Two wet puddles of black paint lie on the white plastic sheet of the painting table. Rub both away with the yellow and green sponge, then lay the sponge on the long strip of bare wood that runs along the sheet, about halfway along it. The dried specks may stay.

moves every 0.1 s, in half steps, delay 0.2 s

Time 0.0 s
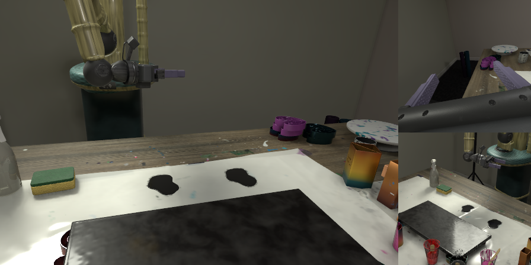C522 R483536462580507559559489420110e415459449

hold
R496500496500502502500
R490504492502506504500
R478508482504514508500
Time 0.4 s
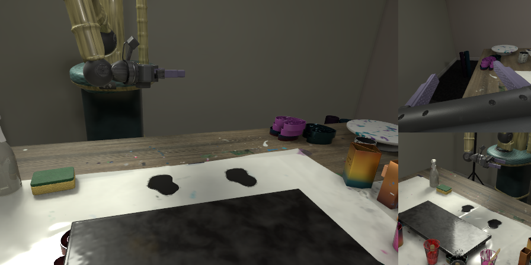C522 R483536462580507559559489420110e415459449

R468510470506524514500
R461512463506530516500
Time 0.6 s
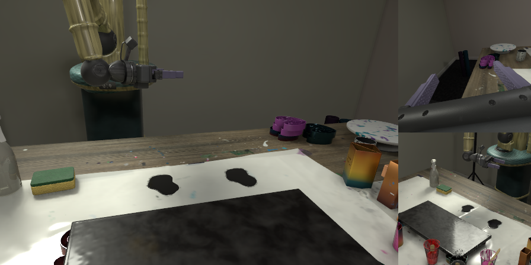C522 R481537461582508556557491418110e414459449

R459516461506530516500
R457518459506530518500
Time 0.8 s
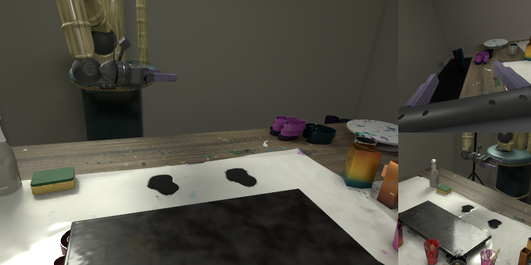C522 R477538457587512548549496413110e411458450

R457516459508530518500
R457516461508530518500
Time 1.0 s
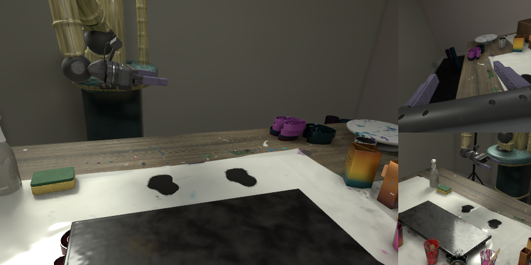C522 R473540453591516538538501408110e408456451

R459520461506530518500
R459520459506532518500
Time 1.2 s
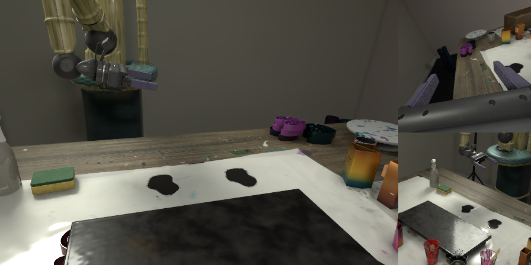C522 R468542448594522528527506404110e405454452

R457520459508532520500
R457520461508530520500
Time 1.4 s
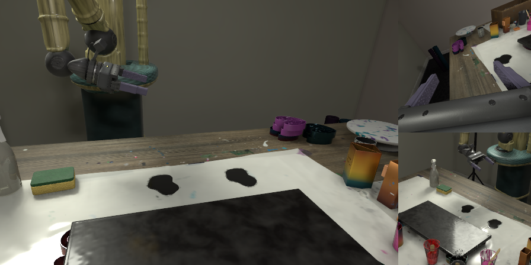C522 R463544444595528517515510402110e402453454

R457520461506530518500
R459522461506532518500
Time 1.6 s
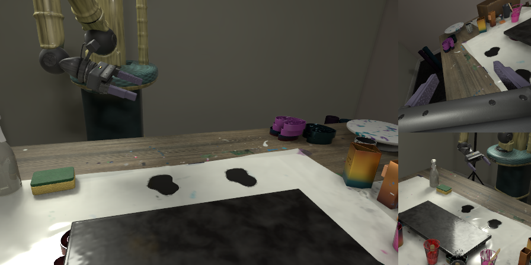C522 R458546439594534507502514401110e400451456

R459522461506532518500
R459524461508530518500
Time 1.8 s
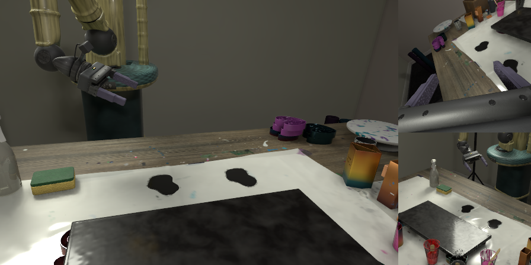C522 R453548435591540497489516402110e399449457

R457526461508530518500
R459526461506530518500
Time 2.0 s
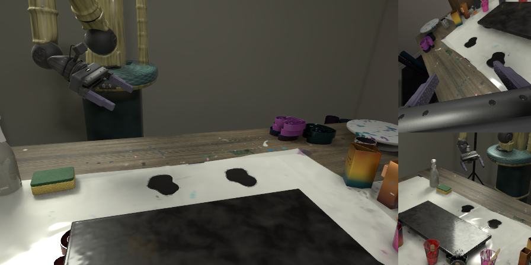C522 R449551431588546487477517404110e399448458

R459526463506530520500
R459526463508532520500
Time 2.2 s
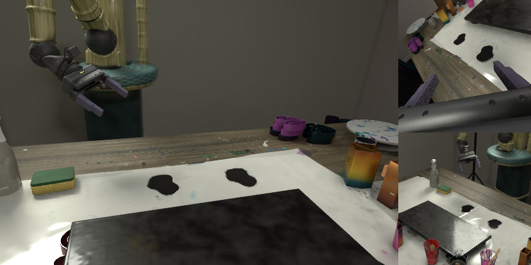C522 R444554426582553479465518408110e398448459

R461528463508532518500
R461532463506530518500
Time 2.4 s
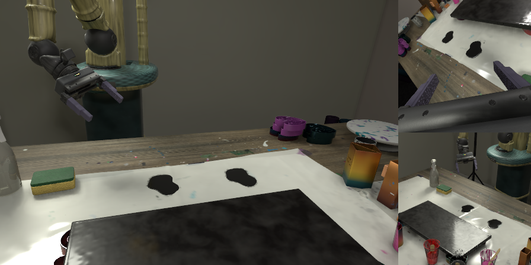C522 R439557422575559471453517414110e399447460

R461532463506530518500e524504494
R460534465506532520500
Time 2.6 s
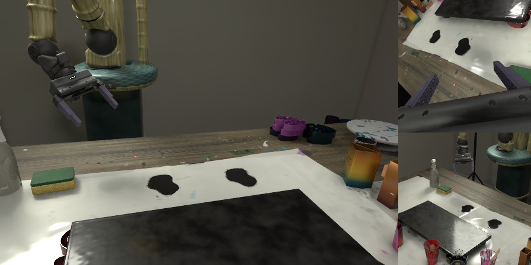C522 R435560418567565464442517421110e400447460

R460536467506532520500
R460538467508532518500
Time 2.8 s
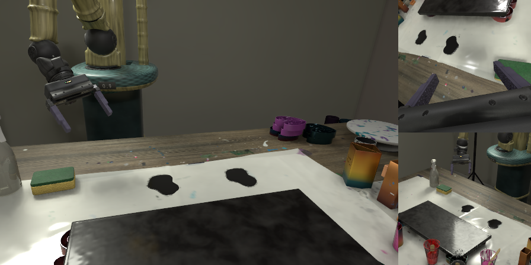C522 R430564414558570458432514428110e402447459

R462540467508530518500
R466540472508530518500
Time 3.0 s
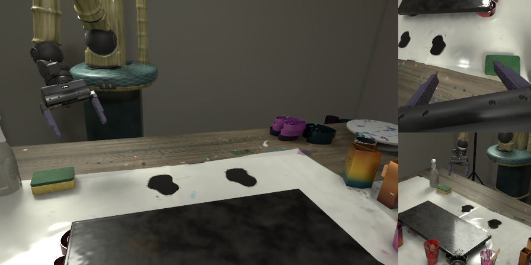C522 R426568411548575454423511437110e405448458

R470540476506530518500
R476534482504524516500
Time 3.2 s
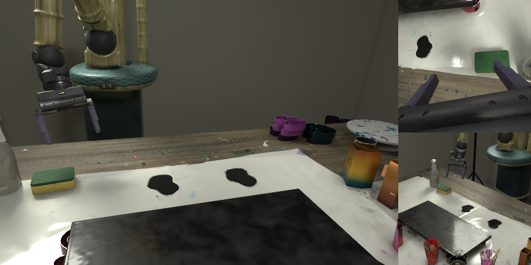C522 R422572407537579451415507447110e408450456

R484524488504516510500
R492512494502508506500
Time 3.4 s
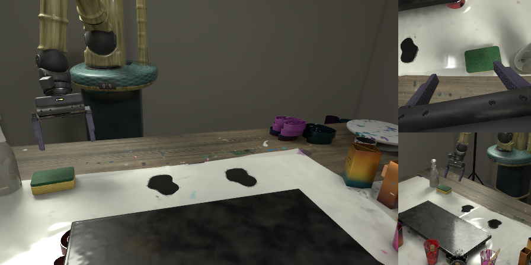C522 R419577405527582450410503457110e413453454

hold
R500500500
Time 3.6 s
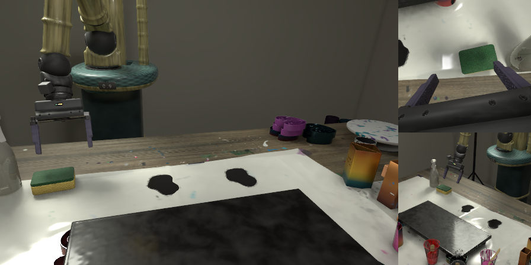C522 R417579403522584450408501461110e416455453

R500500500500500500500
hold
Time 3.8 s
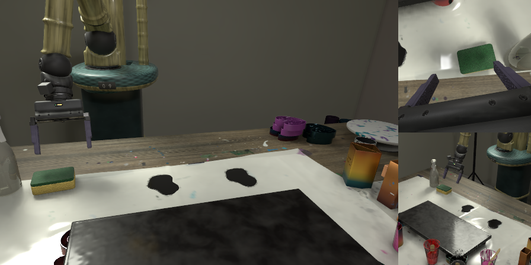C522 R417579403521584449408500462110e417455452

R500500494
R496502484
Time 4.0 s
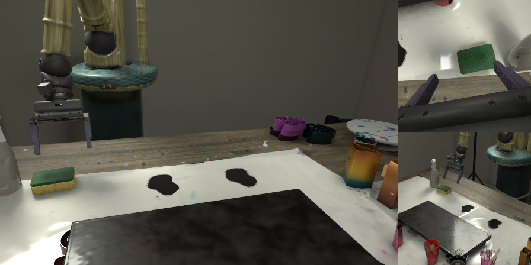C522 R417579403521584449408500462110e417455452

R490508468498500500500
R485518452496500498500
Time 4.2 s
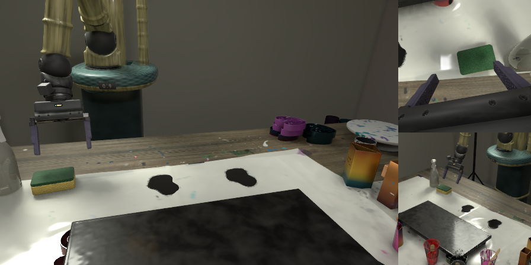C522 R417579402521584449408500462110e417455452

R485532454496500498500
R488548472496500498500
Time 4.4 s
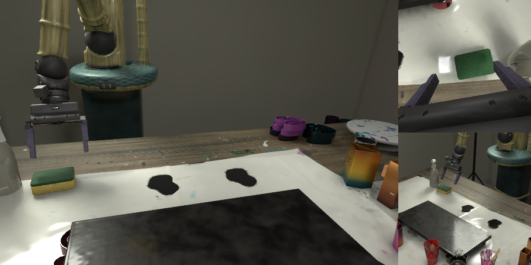C522 R416581398521583449408500462110e416457451

R496552488
R500546496
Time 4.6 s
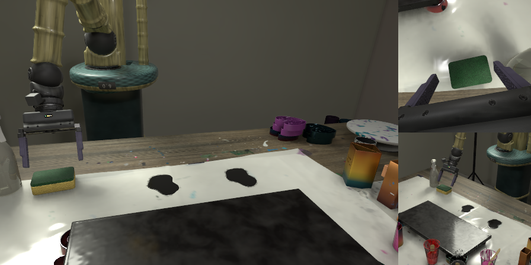C522 R414585393522582448408500462110e414461447

R498534500
R498522500
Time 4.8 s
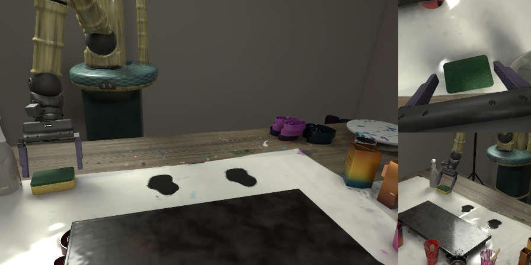C522 R414591392522582447408500462110e415467443

R500510500
hold
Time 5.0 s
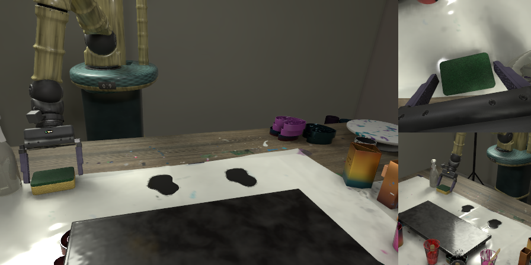C522 R414594392522582447408500462110e415471441

R500500502
hold
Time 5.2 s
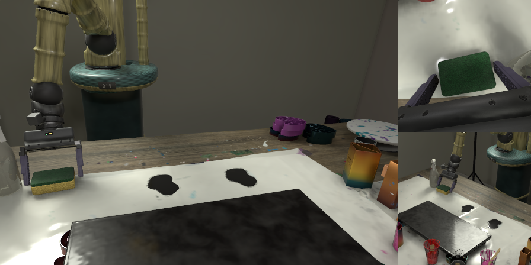C522 R414595392522582447408500462110e416472441

R500500500500500500471
hold
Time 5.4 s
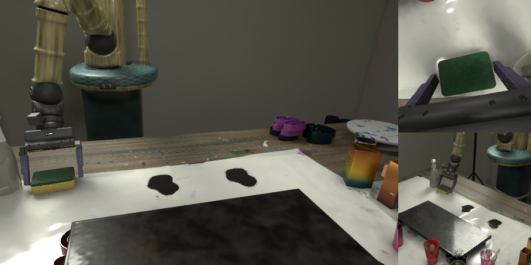C522 R414595393522582447408500462110e416472441

hold
hold
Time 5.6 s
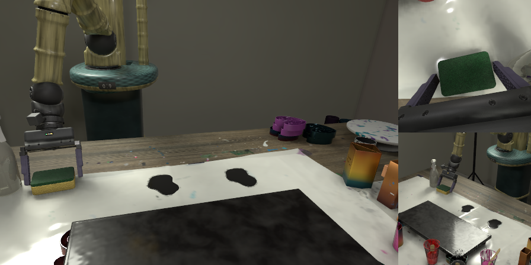C522 R414595392522582447408500462097e416472441

R500500502500500500497
hold
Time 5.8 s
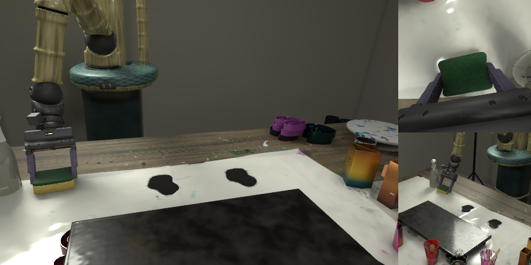C522 R414595392522582447408500462082e416472441

hold
hold
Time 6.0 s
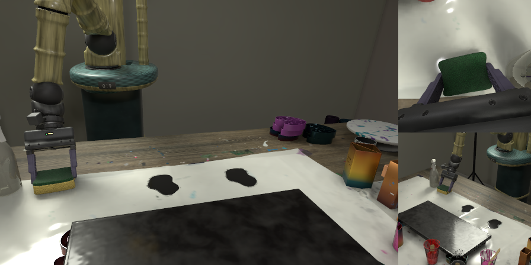C522 R414595393522582447408500462079e416472441

R500500500
R502498502
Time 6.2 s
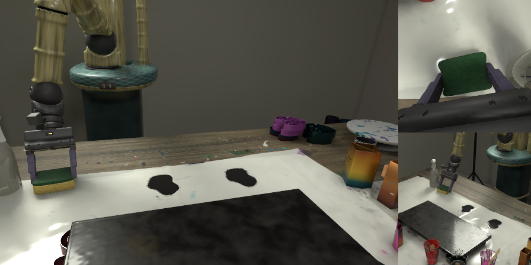C522 R414595392522582447408500462079e416472441

R500500500
hold
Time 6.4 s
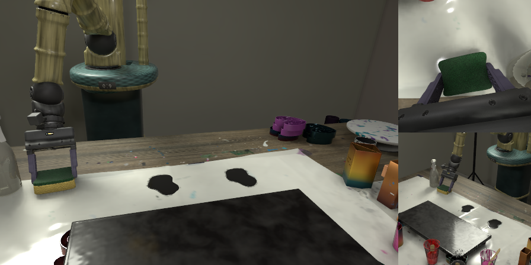C522 R414595393522582447408500462079e416472441

R500500500
R502498502
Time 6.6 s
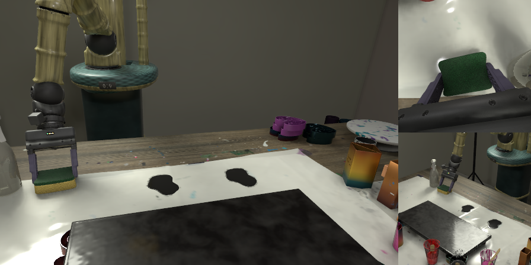C522 R414595393522582447408500462079e416472441

R512488502
R526476504500498500500
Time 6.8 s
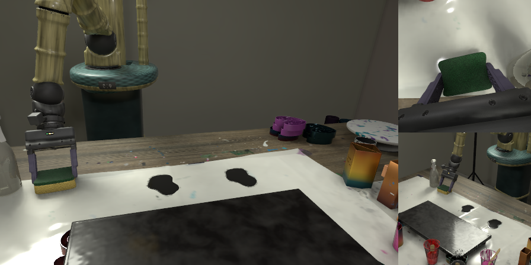C522 R414595393522582447408500462079e416472441

R554468509500496500500
R582468515500494500500
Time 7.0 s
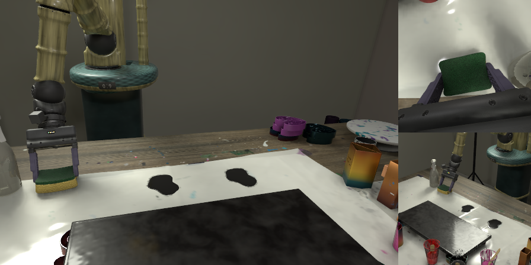C522 R416593393522582447408500462079e417471441

R598474517500492502500
R602482517500492502500
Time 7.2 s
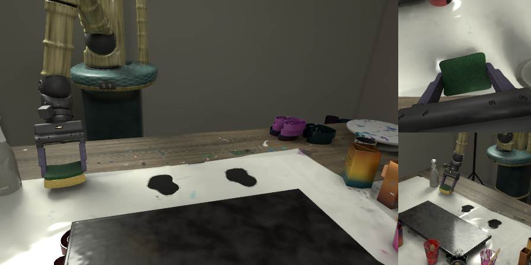C522 R423590394523582447408500460079e420468444

R602490515500494500500
R602496517500494500500e582502533
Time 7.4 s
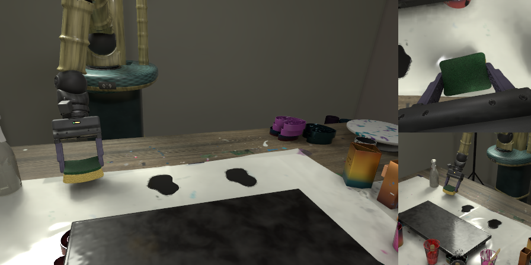C522 R434587396524582448410500457079e427465447

R604502517500492500500e597510539
R604506515500492500500e597518543
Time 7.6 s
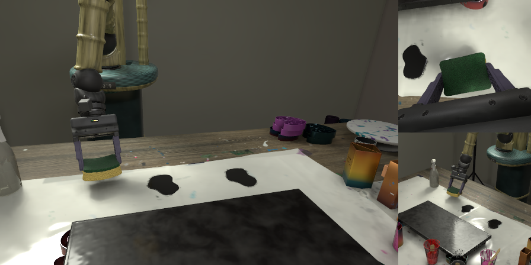C522 R445587398525582449411500455079e435464451

R602512515500494500500e595526545
R598518515500494500500e587530545
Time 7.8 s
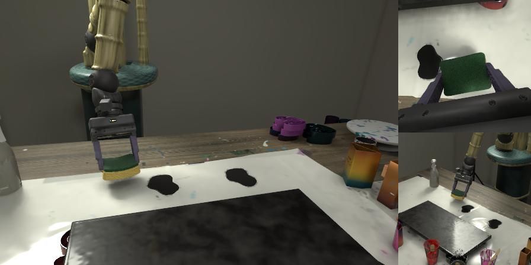C522 R457587400527582450412500452079e446465455

R580524513500494500500e570534533
R556528509e556536525
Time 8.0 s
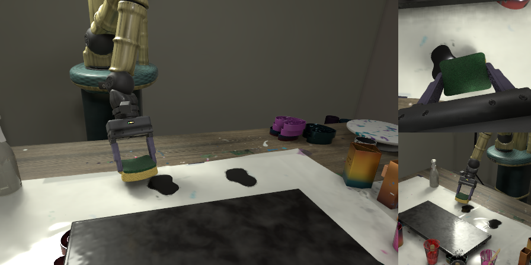C522 R468589402528582451413500450079e456468460

R528526504500498500500e538532515
R510522502
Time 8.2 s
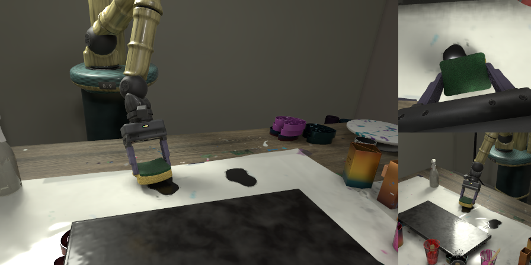C522 R477591403529582451414500448079e464471464

R500514502
R498510502
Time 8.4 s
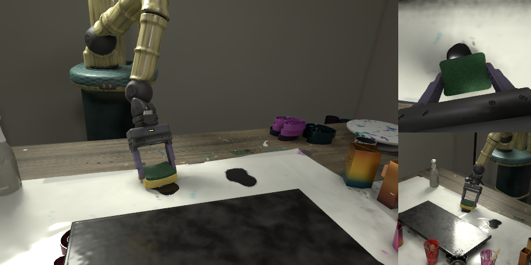C522 R479594403530582452415500448079e469475465

R500508498
R502506496
